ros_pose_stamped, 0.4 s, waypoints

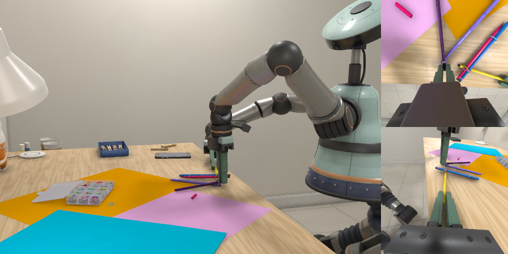R 448 185 13, -45 80 -39, 87 49 -1, 8. L 345 340 23, -3 -3 -100, 81 -59 -1, 7. Camera -229 1531 417, 49 -85 -17, -87 -50 0
right_pose: {position: {x: 0.4477, y: 0.1846, z: 0.0126}, orientation: {x: -0.426, y: -0.718, z: -0.274, w: 0.478}}
right_gripper: {position: 0.0076}
left_pose: {position: {x: 0.3445, y: 0.3401, z: 0.0229}, orientation: {x: 0.892, y: 0.451, z: -0.023, w: 0.007}}
left_gripper: {position: 0.0067}

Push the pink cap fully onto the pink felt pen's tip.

right_pose: {position: {x: 0.4444, y: 0.1927, z: 0.0117}, orientation: {x: -0.427, y: -0.718, z: -0.274, w: 0.476}}
right_gripper: {position: 0.0004}
left_pose: {position: {x: 0.3444, y: 0.3400, z: 0.0246}, orientation: {x: 0.892, y: 0.451, z: -0.024, w: 0.007}}
left_gripper: {position: 0.0175}
